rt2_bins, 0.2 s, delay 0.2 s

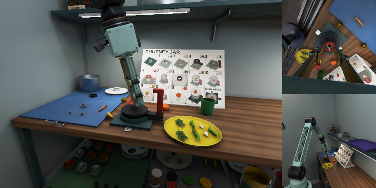R 722 -218 95, -16 -20 -97, 79 -61 0, 50. Camera 416 180 266, 55 -77 -30, -81 -58 1

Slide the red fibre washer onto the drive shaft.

0 128 128 128 128 128 128 190
